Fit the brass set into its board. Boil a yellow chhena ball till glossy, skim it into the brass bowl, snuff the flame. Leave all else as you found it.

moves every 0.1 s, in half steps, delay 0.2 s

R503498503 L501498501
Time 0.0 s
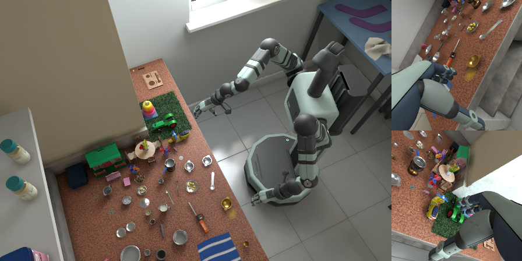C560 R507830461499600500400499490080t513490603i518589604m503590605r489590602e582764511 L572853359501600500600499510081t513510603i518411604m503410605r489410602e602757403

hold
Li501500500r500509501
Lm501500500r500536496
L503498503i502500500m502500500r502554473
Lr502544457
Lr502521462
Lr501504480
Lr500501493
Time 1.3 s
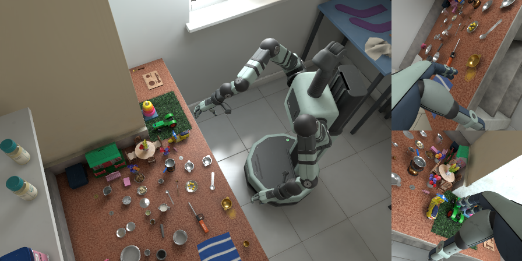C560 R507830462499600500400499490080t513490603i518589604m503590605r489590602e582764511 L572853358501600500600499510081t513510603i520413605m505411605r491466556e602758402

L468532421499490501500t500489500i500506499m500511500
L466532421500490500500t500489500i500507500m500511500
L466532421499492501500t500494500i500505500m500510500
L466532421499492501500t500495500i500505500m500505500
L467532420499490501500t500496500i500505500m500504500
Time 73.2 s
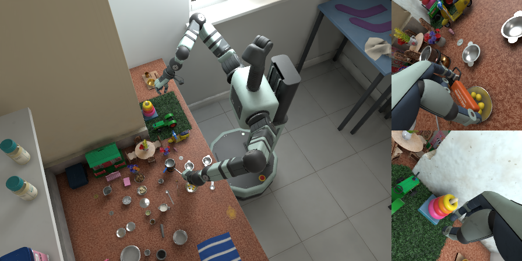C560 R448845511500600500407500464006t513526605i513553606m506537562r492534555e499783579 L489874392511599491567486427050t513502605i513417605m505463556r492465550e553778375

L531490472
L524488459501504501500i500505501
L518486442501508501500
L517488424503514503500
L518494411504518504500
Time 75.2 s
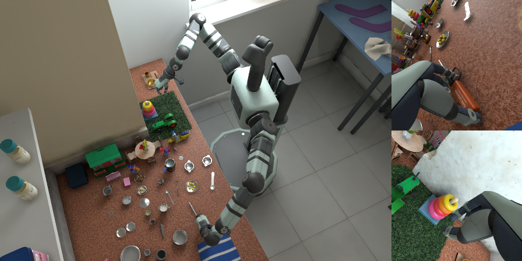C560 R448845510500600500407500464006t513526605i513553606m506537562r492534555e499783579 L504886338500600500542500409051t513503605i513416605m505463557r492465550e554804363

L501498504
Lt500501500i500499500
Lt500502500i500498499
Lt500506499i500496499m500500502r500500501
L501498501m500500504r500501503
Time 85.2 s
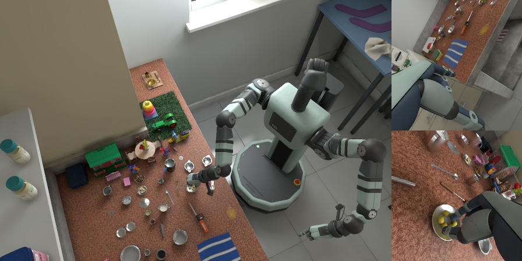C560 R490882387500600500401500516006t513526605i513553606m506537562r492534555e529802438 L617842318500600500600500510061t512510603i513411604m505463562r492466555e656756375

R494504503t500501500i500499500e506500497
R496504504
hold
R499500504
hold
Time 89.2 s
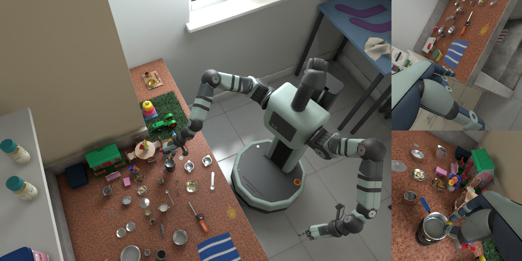C560 R460862417498597474400500508002t513529604i513549605m506537561r492534554e513782481 L617841318500600500600500510061t512510603i513411604m505463562r492466555e656756374

R501518490
R501518499
R500512503i500501500
Rt500498500i500502500m499500501r500500501
Rt500497500i500503500
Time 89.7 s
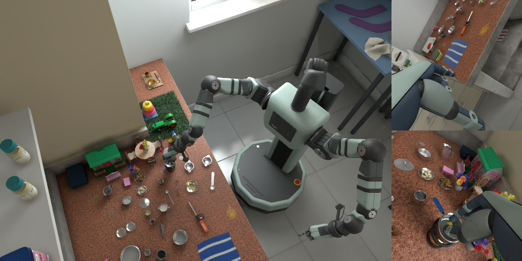C560 R460867413498597474400500508002t513529604i513549605m506537561r492534554e513785475 L617841318500600500600500510061t512510603i513411604m505463562r492466555e656756375

hold
hold
hold
hold
R500482503
R501466504
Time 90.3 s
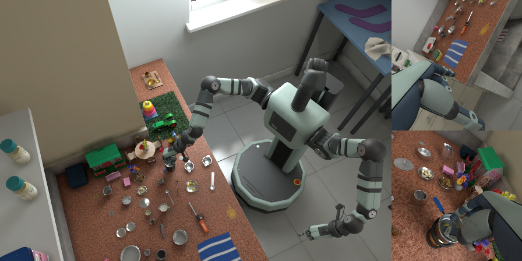C560 R460867413498597474400500508006t513526604i513552605m505537562r492534555e513786475 L617841318500600500600500510061t512510603i513411604m505463562r492466555e656756375

R504464516
R504472527
R503482537
R503492540e495498537
R503496525
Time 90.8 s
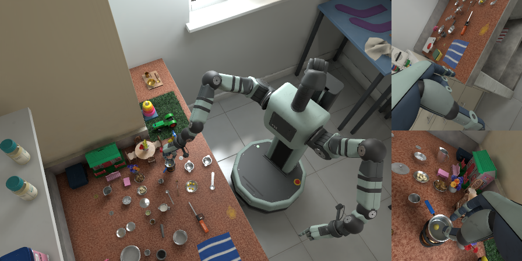C560 R460860417498597474400500508006t513526604i513552605m505537562r492534555e514782479 L617841318500600500600500510061t512510603i513411604m505463562r492466555e656756375

R501498510
hold
hold
hold
hold
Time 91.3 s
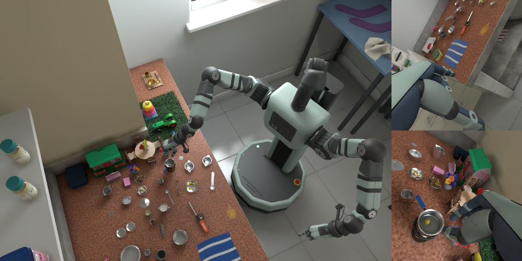C560 R460860421498597474400500508006t513526604i513552605m505537562r492534555e513781485 L617841318500600500600500510061t512510603i513411604m505463562r492466555e656756374

hold
hold
hold
hold
hold
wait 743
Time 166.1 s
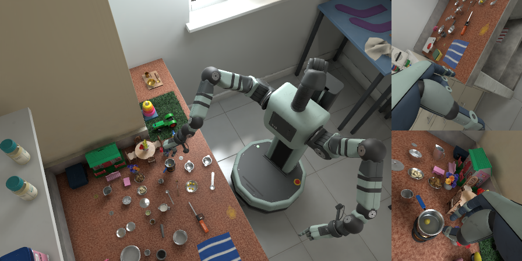C560 R460860421498597474400500508006t513526604i513552605m505537562r492534555e513781485 L617841318500600500600500510061t512510603i513411604m505463562r492466555e656756374

hold
hold
hold
hold
hold
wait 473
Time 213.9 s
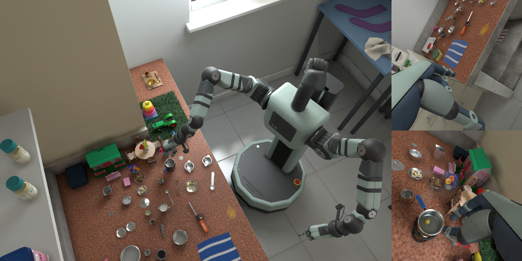C560 R460860421498597474400500508006t513526604i513552605m505537562r492534555e513781485 L617841318500600500600500510061t512510603i513411604m505463562r492466555e656756374

hold
hold
hold
hold
hold
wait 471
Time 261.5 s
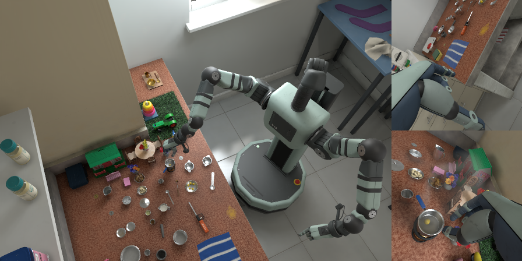C560 R460860421498597474400500508006t513526604i513552605m505537562r492534555e513781485 L617841318500600500600500510061t512510603i513411604m505463562r492466555e656756374

hold
hold
hold
hold
hold
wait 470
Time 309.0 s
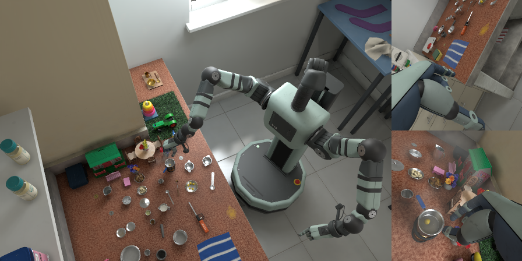C560 R460860421498597474400500508006t513526604i513552605m505537562r492534555e513781485 L617841318500600500600500510061t512510603i513411604m505463562r492466555e656756374

hold
hold
hold
hold
hold
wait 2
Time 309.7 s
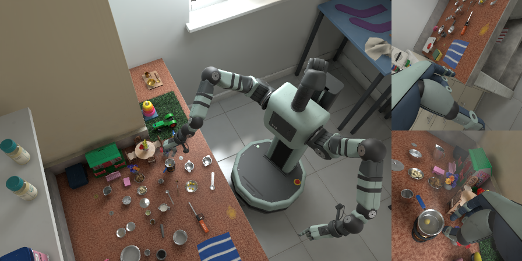C560 R460860421498597474400500508006t513526604i513552605m505537562r492534555e513781485 L617841318500600500600500510061t512510603i513411604m505463562r492466555e656756374

hold
hold
hold
hold
hold
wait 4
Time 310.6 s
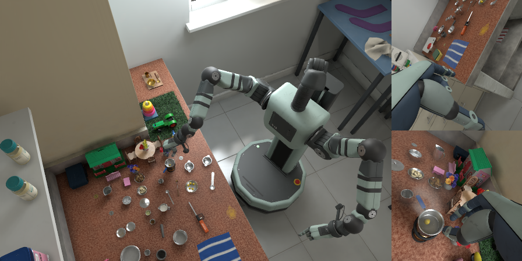C560 R460860421498597474400500508006t513526604i513552605m505537562r492534555e513781485 L617841318500600500600500510061t512510603i513411604m505463562r492466555e656756374

hold
hold
hold
hold
hold
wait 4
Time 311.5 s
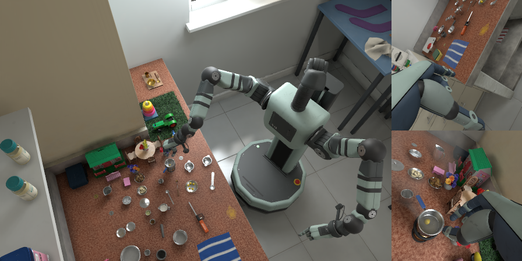C560 R460860421498597474400500508006t513526604i513552605m505537562r492534555e513781485 L617841318500600500600500510061t512510603i513411604m505463562r492466555e656756374

hold
hold
hold
hold
hold
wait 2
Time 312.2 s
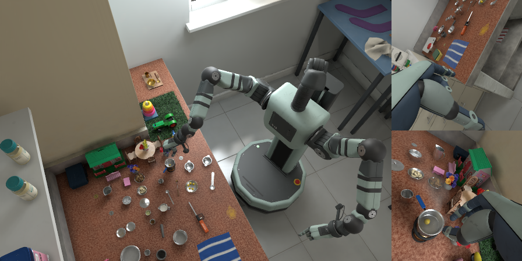C560 R460860421498597474400500508006t513526604i513552605m505537562r492534555e513781485 L617841318500600500600500510061t512510603i513411604m505463562r492466555e656756374

hold
hold
hold
hold
hold
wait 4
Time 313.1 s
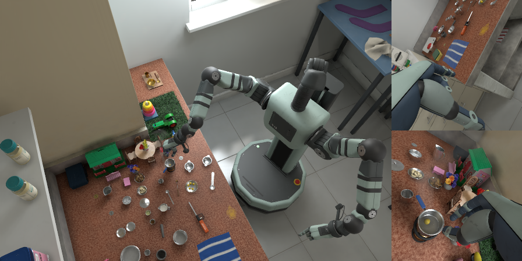C560 R460860421498597474400500508006t513526604i513552605m505537562r492534555e513781485 L617841318500600500600500510061t512510603i513411604m505463562r492466555e656756374

hold
hold
hold
hold
hold
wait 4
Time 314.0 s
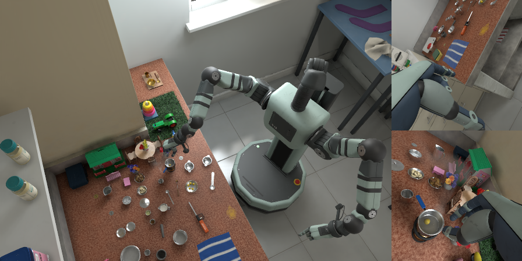C560 R460860421498597474400500508006t513526604i513552605m505537562r492534555e513781485 L617841318500600500600500510061t512510603i513411604m505463562r492466555e656756374

hold
hold
hold
hold
hold
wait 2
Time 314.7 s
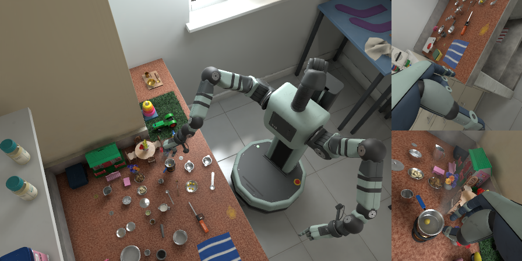C560 R460860421498597474400500508006t513526604i513552605m505537562r492534555e513781485 L617841318500600500600500510061t512510603i513411604m505463562r492466555e656756374

hold
hold
hold
hold
hold
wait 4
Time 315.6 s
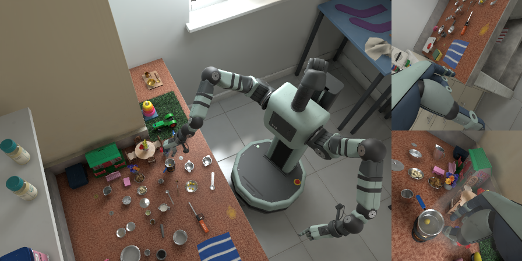C560 R460860421498597474400500508006t513526604i513552605m505537562r492534555e513781485 L617841318500600500600500510061t512510603i513411604m505463562r492466555e656756374

hold
hold
hold
hold
hold
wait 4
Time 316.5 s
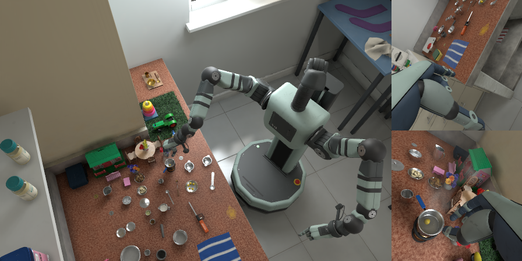C560 R460860421498597474400500508006t513526604i513552605m505537562r492534555e513781485 L617841318500600500600500510061t512510603i513411604m505463562r492466555e656756374

hold
hold
hold
hold
hold
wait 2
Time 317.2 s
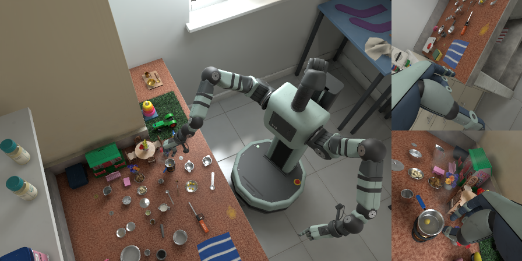C560 R460860421498597474400500508006t513526604i513552605m505537562r492534555e513781485 L617841318500600500600500510061t512510603i513411604m505463562r492466555e656756374

hold
hold
hold
hold
hold
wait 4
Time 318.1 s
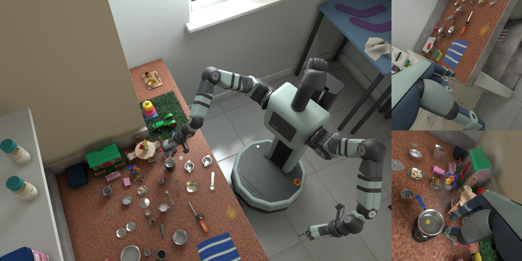C560 R460860421498597474400500508006t513526604i513552605m505537562r492534555e513781485 L617841318500600500600500510061t512510603i513411604m505463562r492466555e656756374

hold
hold
hold
hold
hold
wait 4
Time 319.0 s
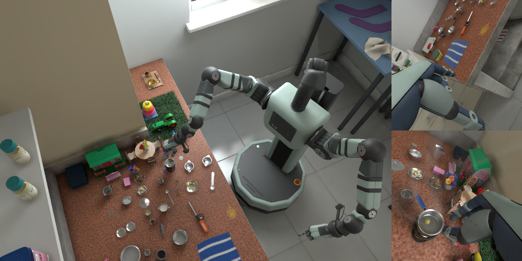C560 R460860421498597474400500508006t513526604i513552605m505537562r492534555e513781485 L617841318500600500600500510061t512510603i513411604m505463562r492466555e656756374

hold
hold
hold
hold
hold
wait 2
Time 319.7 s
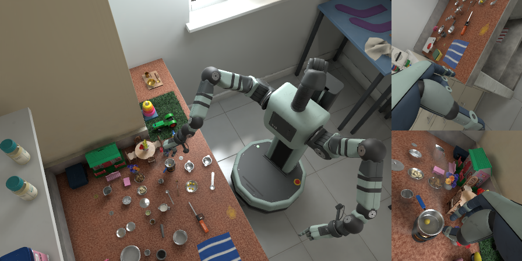C560 R460860421498597474400500508006t513526604i513552605m505537562r492534555e513781485 L617841318500600500600500510061t512510603i513411604m505463562r492466555e656756374

hold
hold
hold
hold
hold
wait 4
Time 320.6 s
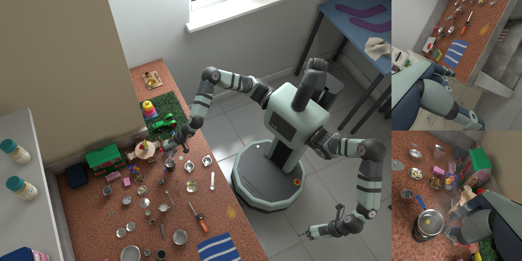C560 R460860421498597474400500508006t513526604i513552605m505537562r492534555e513781485 L617841318500600500600500510061t512510603i513411604m505463562r492466555e656756374

hold
hold
hold
hold
hold
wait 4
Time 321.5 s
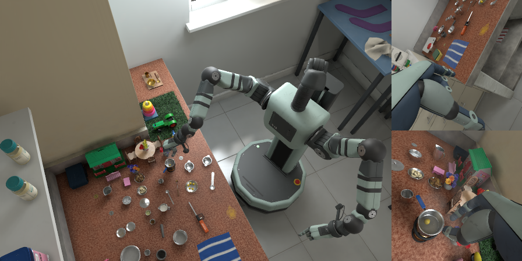C560 R460860421498597474400500508006t513526604i513552605m505537562r492534555e513781485 L617841318500600500600500510061t512510603i513411604m505463562r492466555e656756374

hold
hold
hold
hold
hold
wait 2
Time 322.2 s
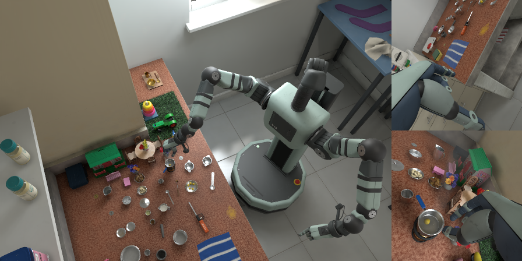C560 R460860421498597474400500508006t513526604i513552605m505537562r492534555e513781485 L617841318500600500600500510061t512510603i513411604m505463562r492466555e656756374

hold
hold
hold
hold
hold
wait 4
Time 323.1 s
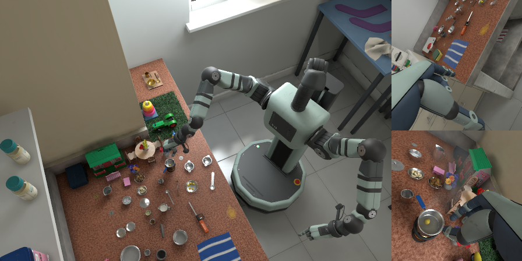C560 R460860421498597474400500508006t513526604i513552605m505537562r492534555e513781485 L617841318500600500600500510061t512510603i513411604m505463562r492466555e656756374

hold
hold
hold
hold
hold
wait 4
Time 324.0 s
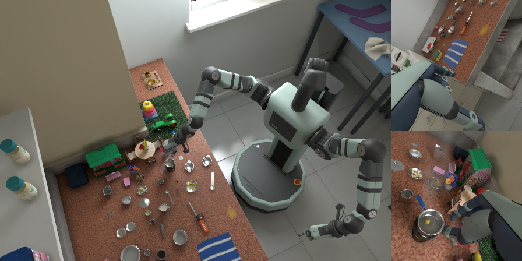C560 R460860421498597474400500508006t513526604i513552605m505537562r492534555e513781485 L617841318500600500600500510061t512510603i513411604m505463562r492466555e656756374

hold
hold
hold
hold
hold
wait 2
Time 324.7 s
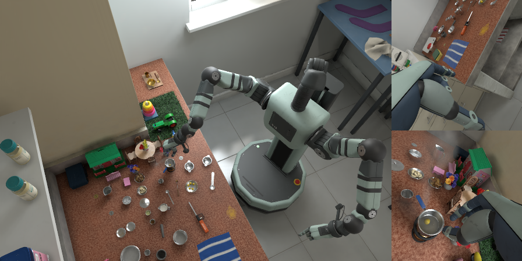C560 R460860421498597474400500508006t513526604i513552605m505537562r492534555e513781485 L617841318500600500600500510061t512510603i513411604m505463562r492466555e656756374

hold
hold
hold
hold
hold
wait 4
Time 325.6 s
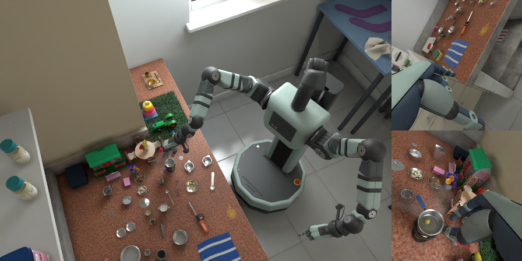C560 R460860421498597474400500508006t513526604i513552605m505537562r492534555e513781485 L617841318500600500600500510061t512510603i513411604m505463562r492466555e656756374

hold
hold
hold
hold
hold
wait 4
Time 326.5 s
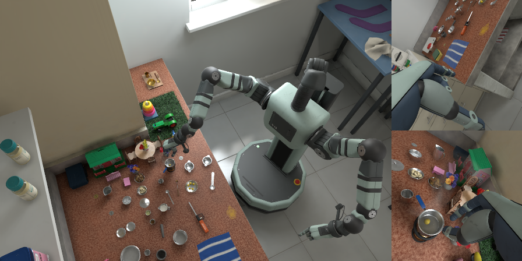C560 R460860421498597474400500508006t513526604i513552605m505537562r492534555e513781485 L617841318500600500600500510061t512510603i513411604m505463562r492466555e656756374

hold
hold
hold
hold
hold
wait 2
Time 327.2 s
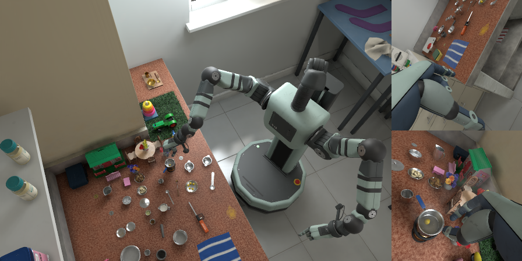C560 R460860421498597474400500508006t513526604i513552605m505537562r492534555e513781485 L617841318500600500600500510061t512510603i513411604m505463562r492466555e656756374

hold
hold
hold
hold
hold
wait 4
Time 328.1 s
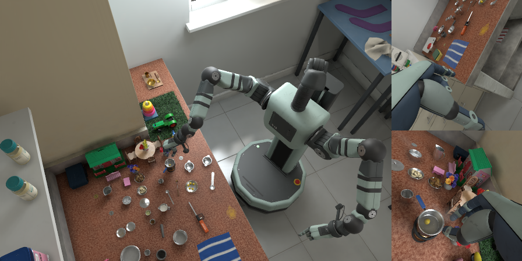C560 R460860421498597474400500508006t513526604i513552605m505537562r492534555e513781485 L617841318500600500600500510061t512510603i513411604m505463562r492466555e656756374

hold
hold
hold
hold
hold
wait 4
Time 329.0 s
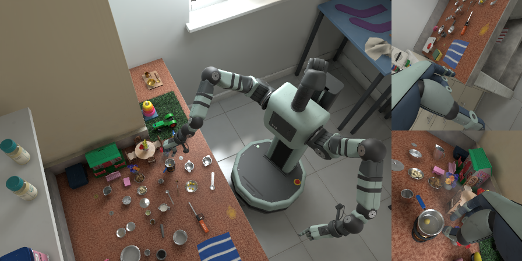C560 R460860421498597474400500508006t513526604i513552605m505537562r492534555e513781485 L617841318500600500600500510061t512510603i513411604m505463562r492466555e656756374

hold
hold
hold
hold
hold
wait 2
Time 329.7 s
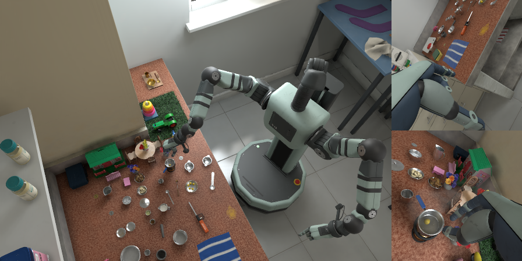C560 R460860421498597474400500508006t513526604i513552605m505537562r492534555e513781485 L617841318500600500600500510061t512510603i513411604m505463562r492466555e656756374

hold
hold
hold
hold
hold
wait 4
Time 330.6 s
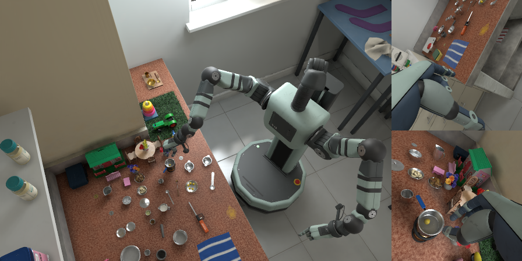C560 R460860421498597474400500508006t513526604i513552605m505537562r492534555e513781485 L617841318500600500600500510061t512510603i513411604m505463562r492466555e656756374

hold
hold
hold
hold
hold
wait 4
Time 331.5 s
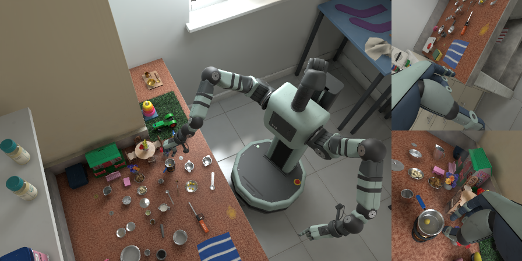C560 R460860421498597474400500508006t513526604i513552605m505537562r492534555e513781485 L617841318500600500600500510061t512510603i513411604m505463562r492466555e656756374

hold
hold
hold
hold
hold
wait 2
